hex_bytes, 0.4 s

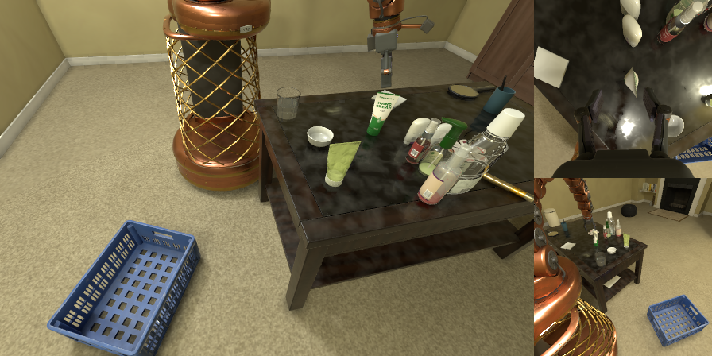R 364 312 723, 32 94 -12, -35 0 -94, 64. Camera 1034, 3 72 70, 100 -4 0

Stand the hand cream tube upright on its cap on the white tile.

79C8867DB7FD7E681C555
